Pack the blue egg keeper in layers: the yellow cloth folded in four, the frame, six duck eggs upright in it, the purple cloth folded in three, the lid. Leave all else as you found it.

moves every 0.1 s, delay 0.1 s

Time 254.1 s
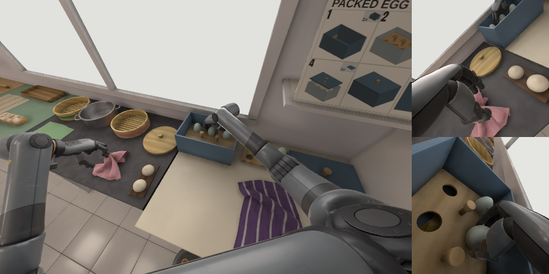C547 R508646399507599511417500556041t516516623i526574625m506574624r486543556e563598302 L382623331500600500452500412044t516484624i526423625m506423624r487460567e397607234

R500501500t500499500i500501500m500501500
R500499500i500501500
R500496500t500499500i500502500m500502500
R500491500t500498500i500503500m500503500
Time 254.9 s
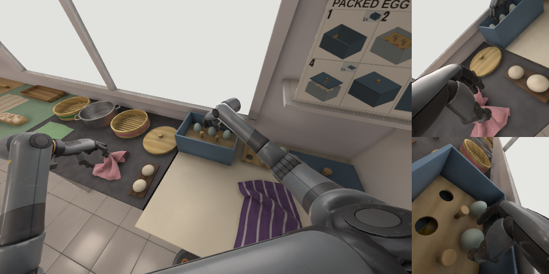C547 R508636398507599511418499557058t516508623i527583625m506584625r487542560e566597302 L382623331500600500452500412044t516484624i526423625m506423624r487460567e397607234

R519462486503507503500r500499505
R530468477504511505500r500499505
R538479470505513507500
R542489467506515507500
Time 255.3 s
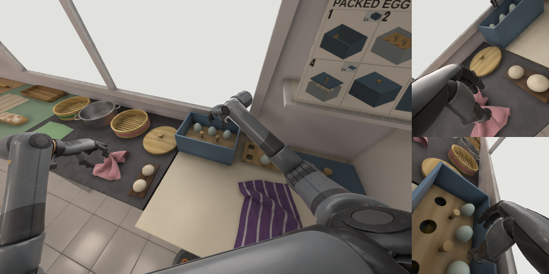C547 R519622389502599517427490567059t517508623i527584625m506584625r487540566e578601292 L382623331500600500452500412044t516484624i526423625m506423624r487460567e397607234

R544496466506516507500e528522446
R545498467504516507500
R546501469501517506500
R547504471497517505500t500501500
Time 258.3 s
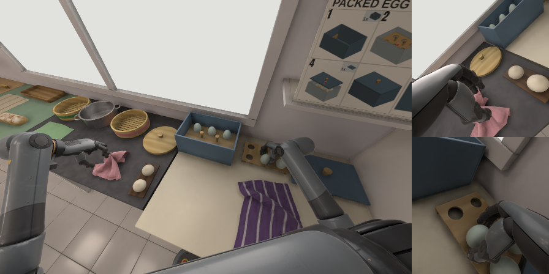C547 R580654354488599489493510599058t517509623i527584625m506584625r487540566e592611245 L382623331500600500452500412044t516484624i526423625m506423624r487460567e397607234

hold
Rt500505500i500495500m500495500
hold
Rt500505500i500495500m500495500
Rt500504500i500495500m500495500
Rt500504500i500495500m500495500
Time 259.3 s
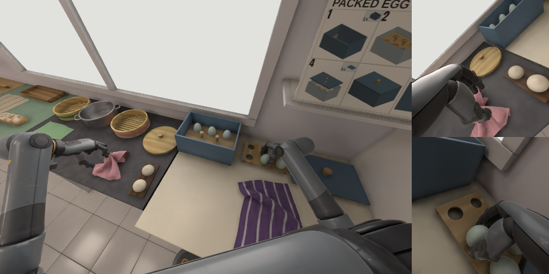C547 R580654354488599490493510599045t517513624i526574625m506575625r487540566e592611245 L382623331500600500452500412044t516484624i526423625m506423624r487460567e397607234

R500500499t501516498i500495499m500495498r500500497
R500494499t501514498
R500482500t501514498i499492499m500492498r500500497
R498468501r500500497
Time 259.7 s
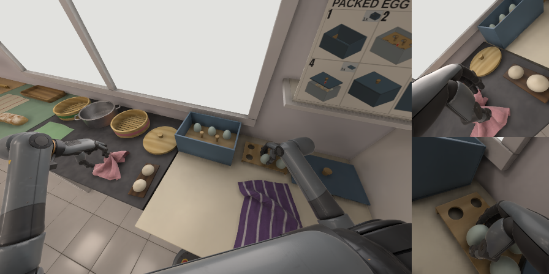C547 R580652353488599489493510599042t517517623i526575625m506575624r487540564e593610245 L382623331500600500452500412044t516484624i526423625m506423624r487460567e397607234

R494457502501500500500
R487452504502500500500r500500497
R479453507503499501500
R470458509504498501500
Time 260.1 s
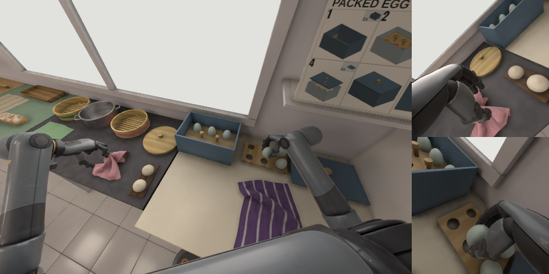C547 R577637354488599491493508599042t517516624i526574625m506575624r487540560e595609248 L382623331500600500452500412044t516484624i526423625m506423624r487460567e396607234

R463466511505497500500r500501498
R457474512505496500500
R453481513506496501500e486506521
R451486513507496501500r500501499
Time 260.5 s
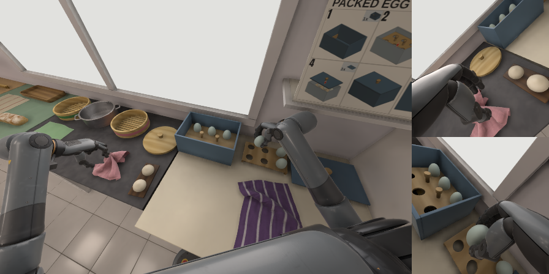C547 R559621360487599498488500599042t517516624i526574625m506575624r487541558e592610259 L382623331500600500452500412044t516484624i526423625m506423624r487460567e397607234

R450489514506497501500
R450491514505497501500
R449491514503496500500
R449490514502496500500
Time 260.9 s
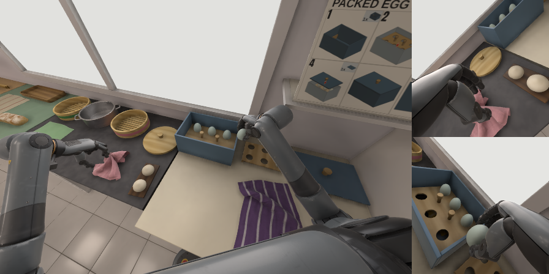C547 R538617366486599505483492598042t517516624i526574625m506575624r487542557e584611270 L382623331500600500452500412044t516484624i526423625m506423624r487460567e397607234

R449490515500496500500
R449491515499496500500
R450490515498496499500
R450490514496496499500
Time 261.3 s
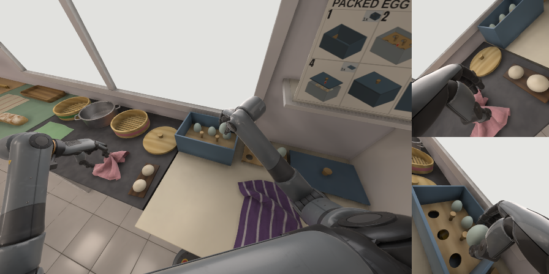C547 R516613373487599504478493597042t517516624i526574625m506575624r487542557e573609285 L382623331500600500452500412044t516484624i526423625m506423624r487460567e397607234

R450490514495496499500
R449491515494496499500
R449493515494497498500
R453500514494497498500
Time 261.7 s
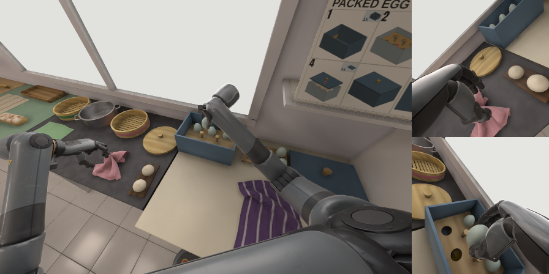C547 R494609379488599494472502596042t517516624i526574625m506575624r487542557e557601300 L382623331500600500452500412044t516484624i526423625m506423624r487460567e397607234

R458513513495497499500
R469528510497497500500
R482541505498499500500
R493542502
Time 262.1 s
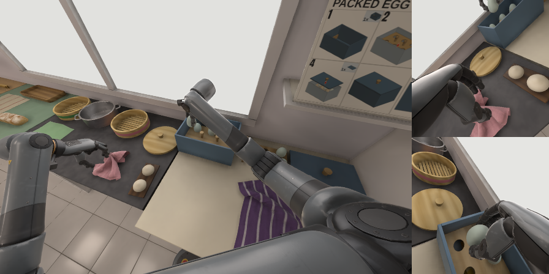C547 R479615384491599487469509594042t517516624i526574625m506575624r487542557e548597304 L382623331500600500452500412044t516484624i526423625m506423624r487460567e397607234

R499534500
R501521499
R501509499
hold
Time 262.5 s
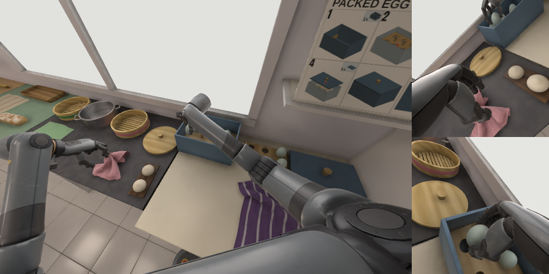C547 R477629384491599486469510594042t517516624i526574625m506575624r487542557e547600301 L382623331500600500452500412044t516484624i526423625m506423624r487460567e397607234

hold
hold
R501510500
R501520499500499500500
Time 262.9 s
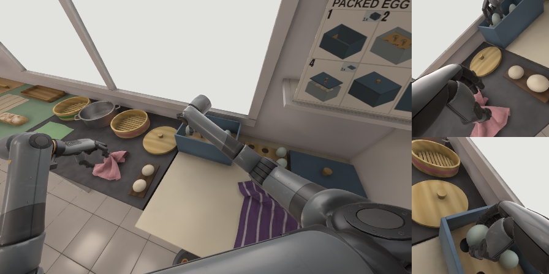C547 R477631384491599486469510595042t517516624i526574625m506575624r487542557e547601301 L382623331500600500452500412044t516484624i526423625m506423624r487460567e397607234

R500527498
R500529499
R500525499
R500517499
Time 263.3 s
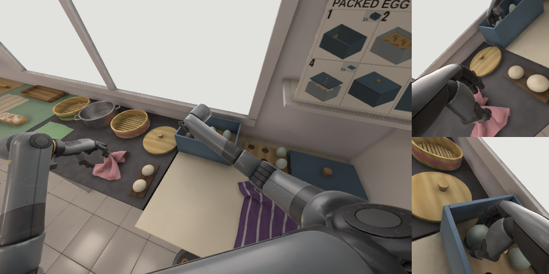C547 R478642384491599486468510594042t517516624i526574625m506575624r487542557e547603299 L382623331500600500452500412044t516484624i526423625m506423624r487460567e397607234

R500513499
R501511499
R500506500
hold
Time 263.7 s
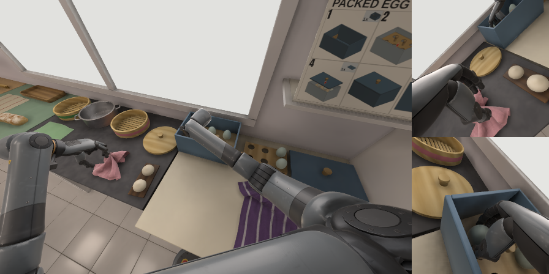C547 R478647384491599487468510594042t517516624i526574625m506574624r487542557e546604298 L382623331500600500452500412044t516484624i526423625m506423624r487460567e396607234

Rm500494499r500501499
hold
hold
R501502499
R501501499
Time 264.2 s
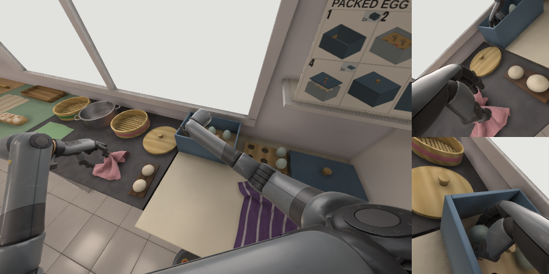C547 R478647384491599487468510594042t517516624i526574625m506574625r486543556e546604297 L382623331500600500452500412044t516484624i526423625m506423624r487460567e397607234

R501501499
hold
hold
R501501500
hold
R500501500
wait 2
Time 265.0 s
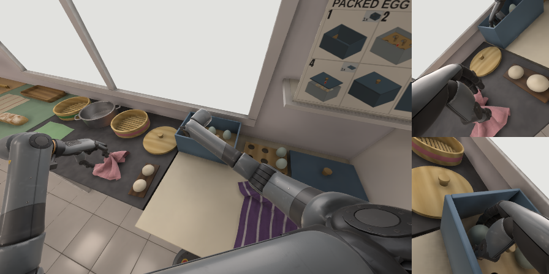C547 R478647384491599487468510594042t517515623i526574625m506575625r486543556e546604297 L382623331500600500452500412044t516484624i526423625m506423624r487460567e397607234

Rt500507499i500496499m500497499
R500500500t500499500i500499500m500499500
R500499500i500501500m500501500
R500497500t500499500i500502500m500502500
R501494500t500498500i500502500m500503500
R501490500t500497500i500503500m500503500
R500484500t500493500i501509500m500508500r500498504
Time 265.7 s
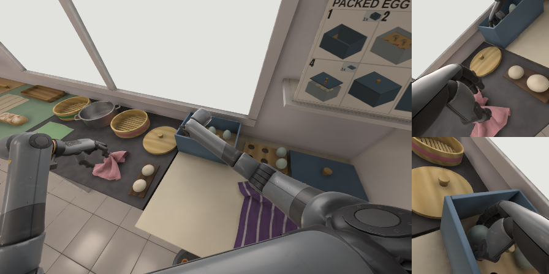C547 R478645384491599486468510594047t517513624i526577625m506578625r486543556e547604298 L382623331500600500452500412044t516484624i526423625m506423624r487460567e397607234

R500478500t500496500i501508500r500499505
R503469499r500499505
R509463498501499500500i500501500r500499506e511495506
R521463494504498499500
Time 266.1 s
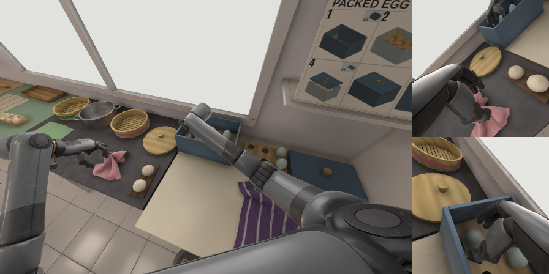C547 R478636383491599487468510594059t517509624i527585625m506584625r487542561e547603299 L382623331500600500452500412044t516484624i526423625m506423624r487460567e397607234

R533469489505496498500r500499504
R544481486506495498500
R549490484507494498500
R551496483507494497500r500500501
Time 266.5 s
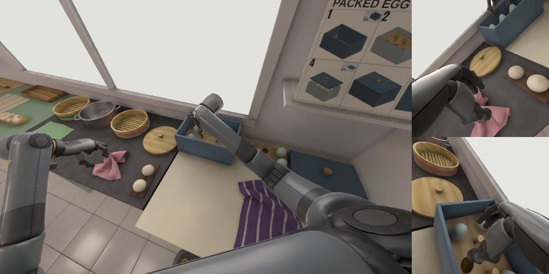C547 R494623379494600495463502593059t517509624i527585625m506585625r487540566e564606294 L382623331500600500452500412044t516484624i526423625m506423624r487460567e397607234

R551497484507494497500
R551499484507494498500
R551500484507494498500
R551501484505493497500
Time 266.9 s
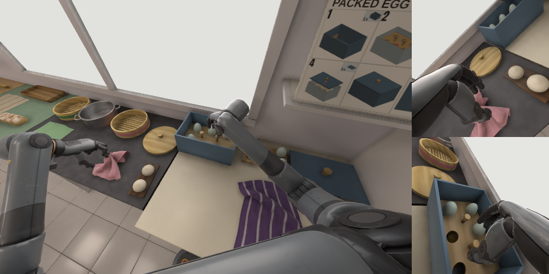C547 R516621372498600507454493589059t517509624i527585625m506585625r487540567e582608280 L382623331500600500452500412044t516484624i526423625m506423624r487460567e397607234

R551502484504494497500
R550504484503494497500
R550506484502494497500
R550508485501494497500
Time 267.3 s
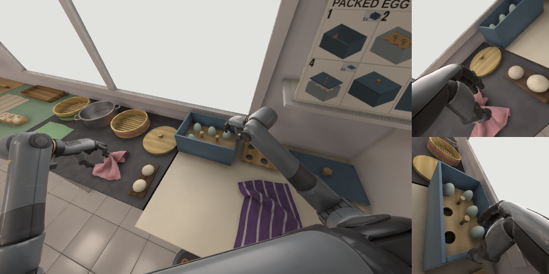C547 R537622365501599513446490583059t517509624i527585625m506585625r487540567e596604265 L382623331500600500452500412044t516484624i526423625m506423624r487460567e397607234

R550510485500494496500
R549512485498494496500
R549514485497495496500
R549515486496495496500
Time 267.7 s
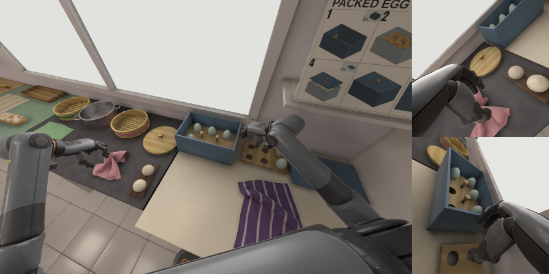C547 R559627359505599513438493578059t517509624i527585625m506585625r487540567e606598252 L382623331500600500452500412044t516484624i526423625m506423624r487460567e397607234

R548516486496494496500
R548516486496494496500
R548516485495495496500
R547516486495495496500
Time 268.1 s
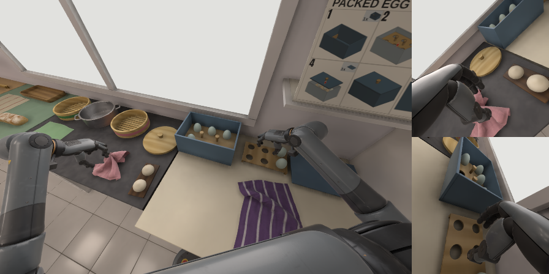C547 R579633352510599509431501573059t517509624i527585625m506585625r487540567e611592245 L382623331500600500452500412044t516484624i526423625m506423624r487460567e397607234

R543516487495495496500
R534512489496496496500
R524508492498497497500
R513504496499498499500
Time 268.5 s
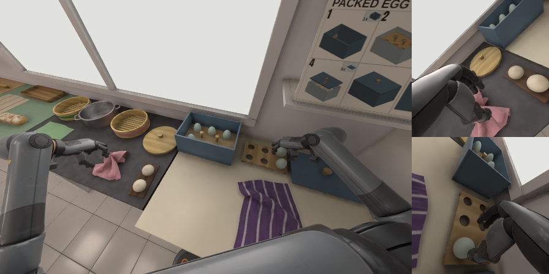C547 R595639347515599504427508568059t517509624i527585625m506585625r487540567e613589243 L382623331500600500452500412044t516484624i526423625m506423624r487460567e396607234

hold
R500500500
hold
hold
hold
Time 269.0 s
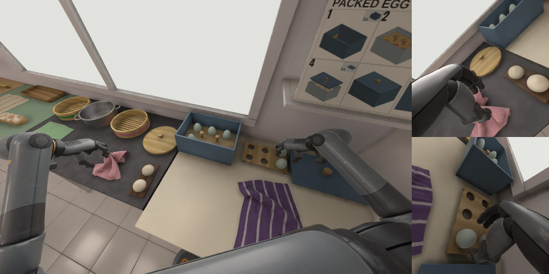C547 R599640346516599503426510567059t517509624i527585625m506585625r487540567e614588242 L382623331500600500452500412044t516484624i526423625m506423624r487460567e397607234

R499510500
R498520501
R499525501
R499524500
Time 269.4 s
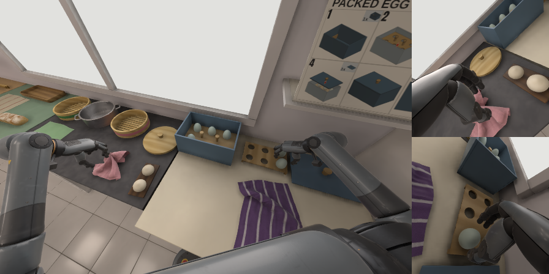C547 R598647347516599503426510567059t517509624i527585625m506585625r487540567e612590243 L382623331500600500452500412044t516484624i526423625m506423624r487460567e397607234

R499521500
R499516500
R500509500
hold
